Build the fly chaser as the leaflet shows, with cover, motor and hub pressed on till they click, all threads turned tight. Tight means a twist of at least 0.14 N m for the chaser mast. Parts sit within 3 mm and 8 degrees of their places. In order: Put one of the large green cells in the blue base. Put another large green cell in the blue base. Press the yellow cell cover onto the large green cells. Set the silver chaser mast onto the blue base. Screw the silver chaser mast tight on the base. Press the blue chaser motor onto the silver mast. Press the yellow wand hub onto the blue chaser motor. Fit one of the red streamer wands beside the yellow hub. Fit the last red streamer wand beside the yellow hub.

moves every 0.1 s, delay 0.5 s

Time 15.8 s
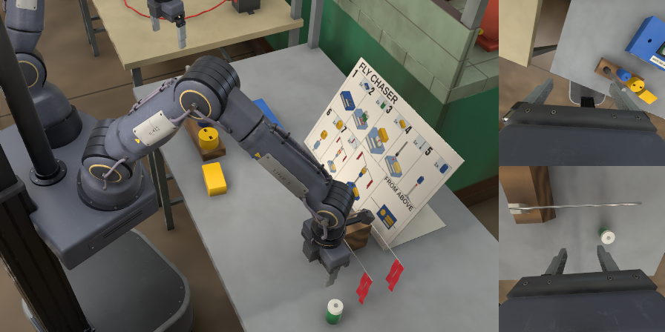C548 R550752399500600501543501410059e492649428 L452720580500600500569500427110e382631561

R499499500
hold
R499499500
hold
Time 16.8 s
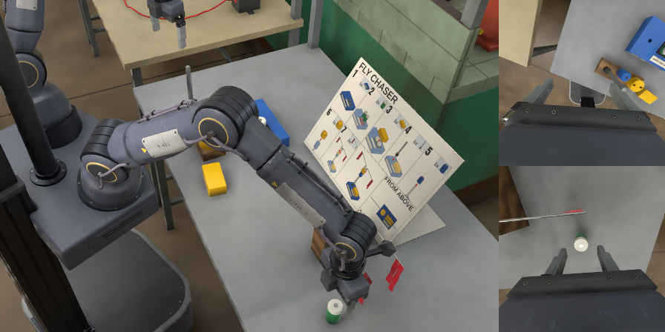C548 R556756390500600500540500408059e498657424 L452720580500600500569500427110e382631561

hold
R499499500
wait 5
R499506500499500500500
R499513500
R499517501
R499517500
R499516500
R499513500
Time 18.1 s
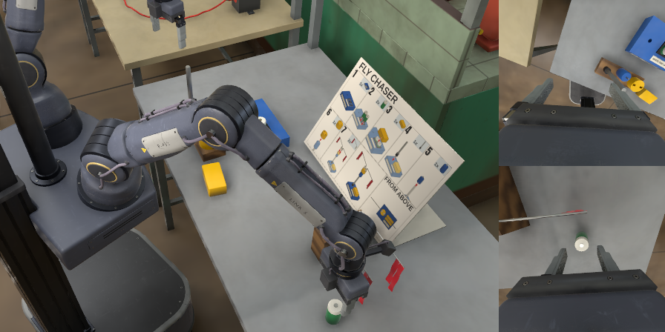C548 R555756390500600500540500408059e498657424 L452720580500600500569500427110e382631561

R499506500
hold
R499499500
R499499500500500500460
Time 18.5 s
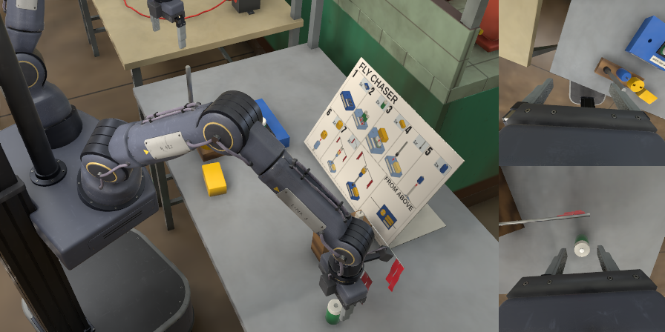C548 R555764390500600499540499408059e500661423 L452720580500600500569500427110e382631561

R499499500500500500460
R499498500500500500460
R499498500500500500460
R499499500500500500463
hold
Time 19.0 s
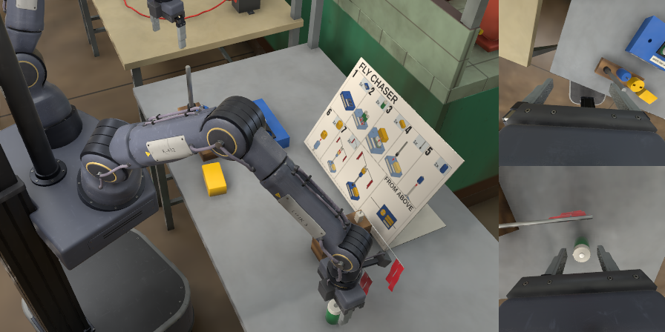C548 R556767390500600499540499408059e501662423 L452720580500600500569500427110e382631561

hold
hold
hold
hold
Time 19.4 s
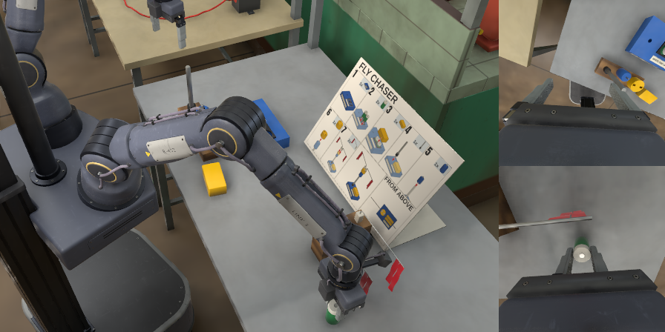C548 R556767390500600499540500408032e501662423 L452720580500600500569500427110e382631561

R497489503
R494479507500498500500
R489476516500496499500
R484481525500494500500
R480485535500493500500
R476488540500491500500
R473490543500490500500
R472492544501490500500
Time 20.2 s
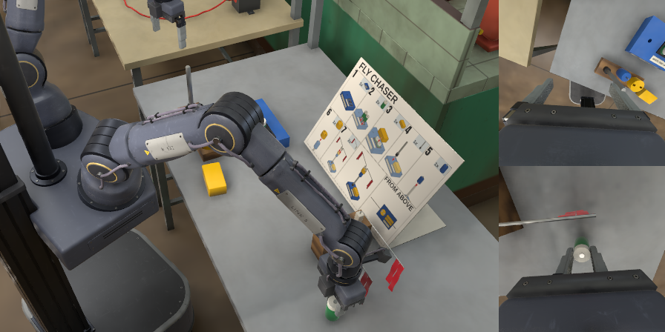C548 R554762392500600499542499409032e497656425 L452720580500600500569500427110e382631561

R473493545501490501500
R473494546500490501500
R475495546500490500500
R476494547500490500500
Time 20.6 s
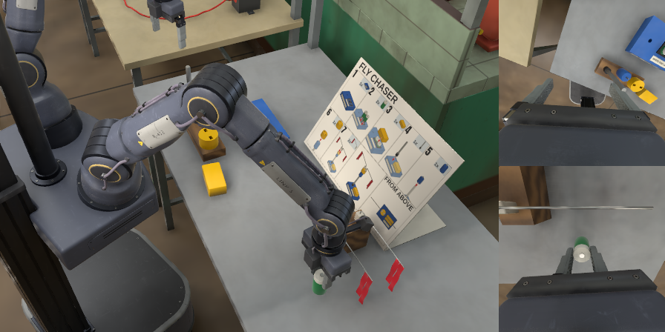C548 R545756408501600499552499415032e489644431 L452720580500600500569500427110e382631561

R477494548500489500500
R479494549501489500500
R481494550501489501500
R483494550500489501500
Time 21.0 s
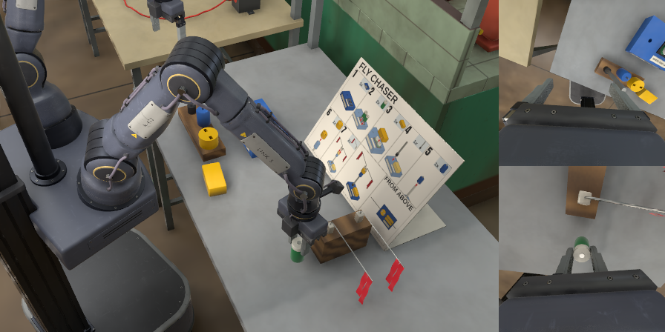C548 R534754427500600499564499424032e481637436 L452720580500600500569500427110e382631561

R485495550500489500500
R488495551501489500500
R491494551501489500500
R493494552500489500500
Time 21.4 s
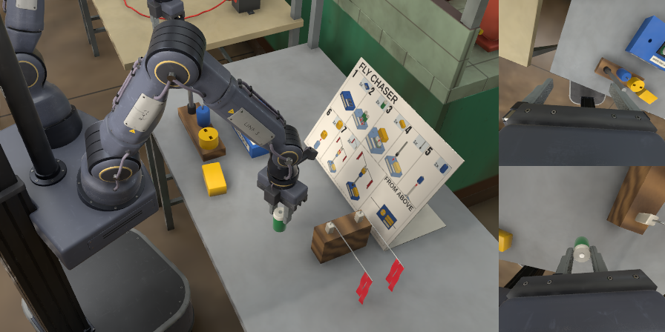C548 R525752449501600500576499435032e475633440 L452720580500600500569500427110e382631561

R495494553500489500500
R498494553500489500500
R501494552500489500500
R502495552501488500500
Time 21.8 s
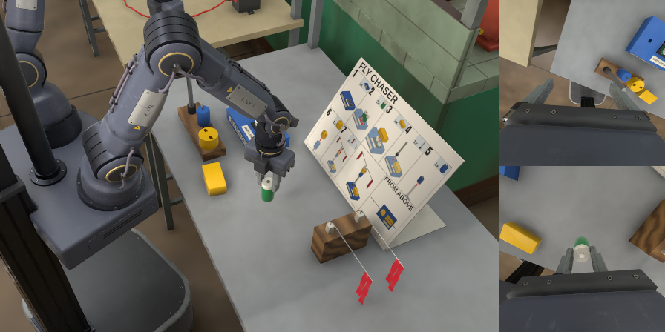C548 R520750471500600500586500449032e476632445 L452720580500600500569500427110e382631561

R503496552501488500500
R503497551500489500500
R503500549500490500500
R502504545501491500500
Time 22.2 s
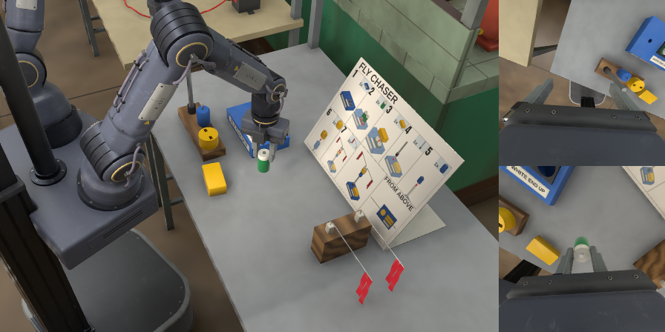C548 R519748493500600499593500464032e480634456 L452720580500600500569500427110e382631560

R501508532501493499500
R501510519500495499500
R500507508
hold
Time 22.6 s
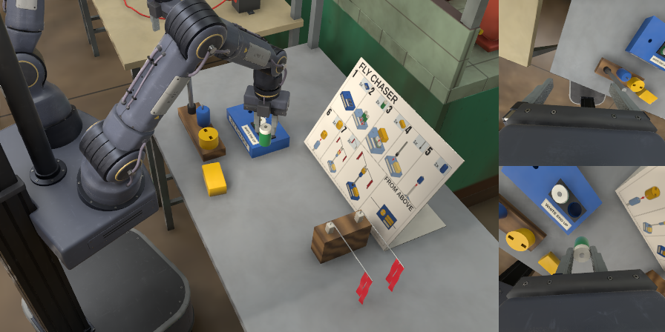C548 R521746516500600499598500480032e485640469 L452720580500600500569500427110e382631560

hold
hold
hold
hold
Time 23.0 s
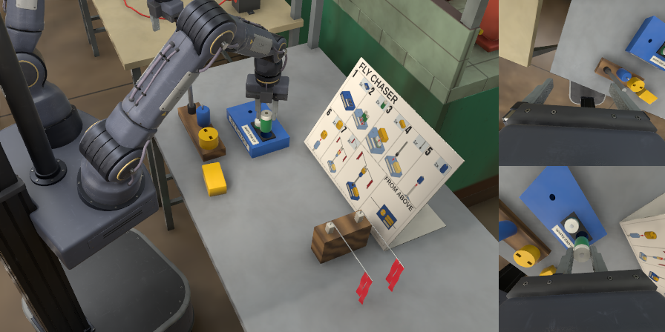C548 R522750528500600499599500490032e488645476 L452720580500600500569500427110e382631560

R500499499
hold
hold
R499499499
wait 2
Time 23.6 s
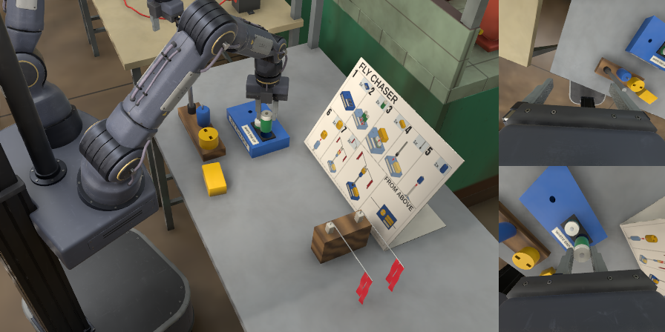C548 R522751528500600499599500490032e488645476 L452720580500600500569500427110e382631560

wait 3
R500504499501500500500
R500509499
R500510499
R499509500
R499508500
R499508499
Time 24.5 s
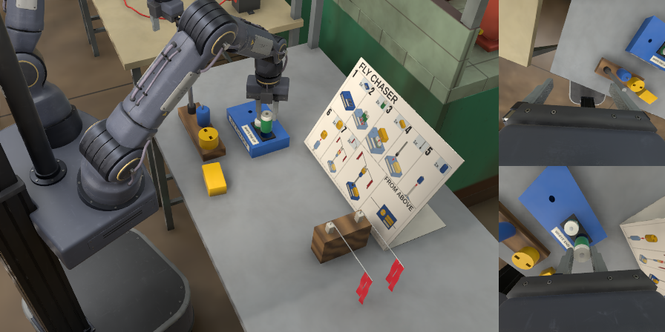C548 R522751528500600500599500489032e488645476 L452720580500600500569500427110e382631560

hold
hold
R499499500
hold
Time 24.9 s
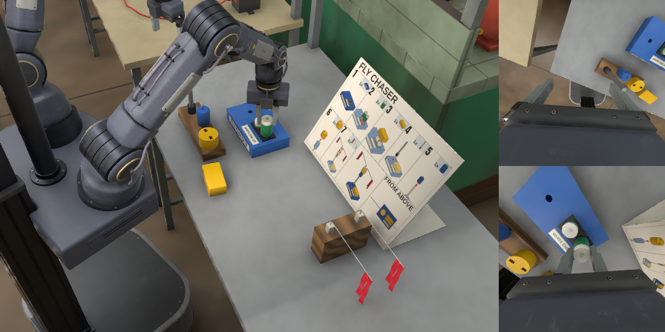C548 R522756528500600500599500490032e490647477 L452720580500600500569500427110e382631560

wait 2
R500506499
R499514499
R499518499
R499516500
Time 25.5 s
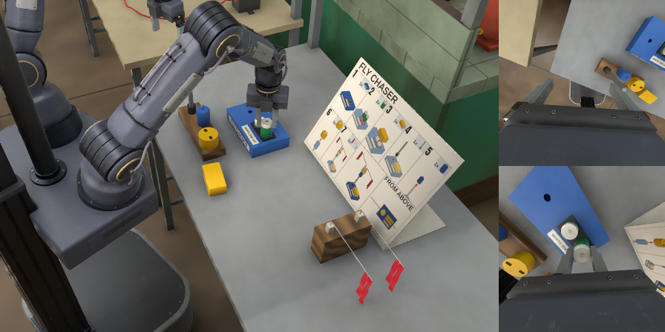C548 R522758528500600500599500489032e490647478 L452720580500600500569500427110e382631560

R499509500
hold
hold
R500500499501500500514
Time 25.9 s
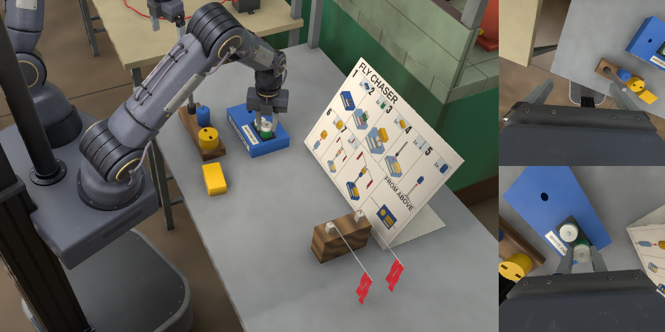C548 R522763528500600500599500489032e492650480 L452720580500600500569500427110e382631560

hold
hold
hold
hold
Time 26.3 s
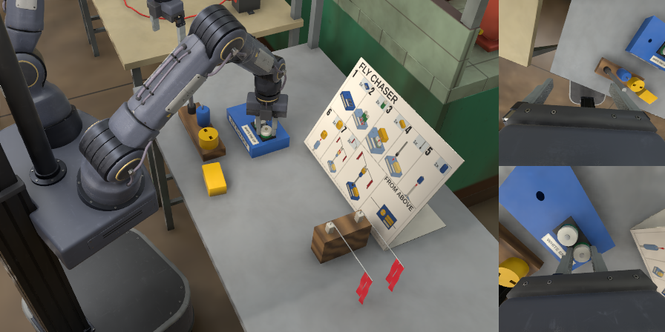C548 R522765528500600500599500489032e492651481 L452720580500600500569500427110e382631560

hold
hold
hold
R498489499
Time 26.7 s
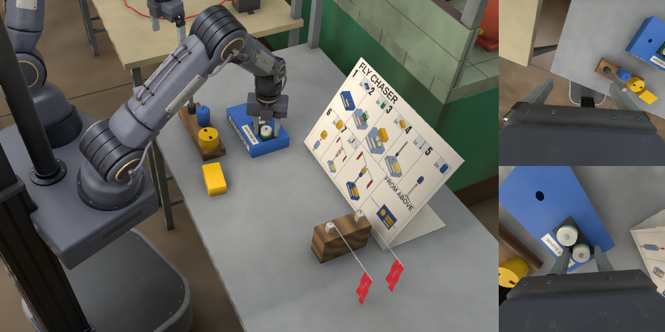C548 R522765528500600501599500489046e493651480 L452720580500600500569500427110e382631560

R496479497500499500530
R489477489500497500500
R480483480499495500500
R472489472499492500500
R468494467500491501500
R466498464500490501500
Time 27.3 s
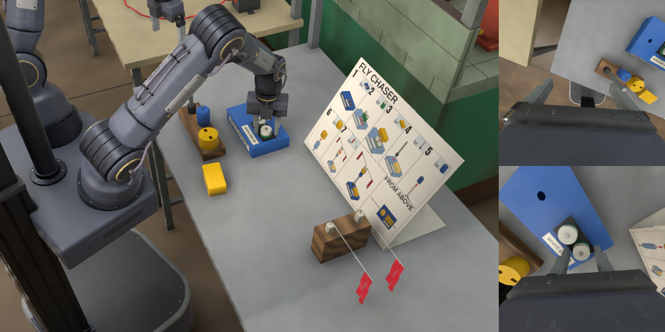C548 R521761528500600501599500490046e491649478 L452720580500600500569500427110e382631560

R464501462500490500500
R463504462499490500500
R464506464499490500500
R467509467500490500500
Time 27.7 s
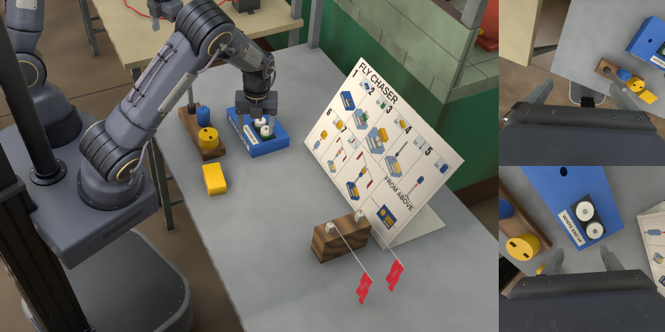C548 R511756517500600500600500500076e485640469 L452720580500600500569500427110e382631560

R470512469500492501500
R478514477499494501500
R487514487499497500500
R494509494
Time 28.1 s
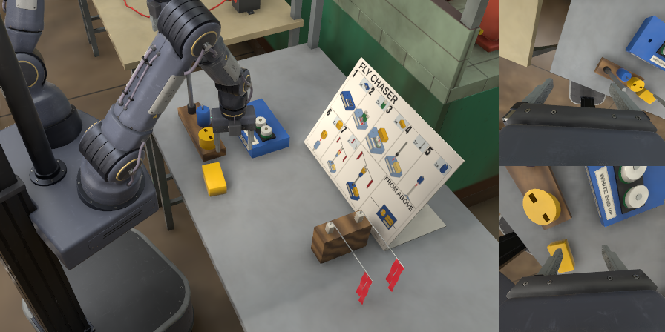C548 R495758501500600500599500516076e479634460 L452720580500600500569500427110e382631561

R498503498500500500500
hold
hold
hold
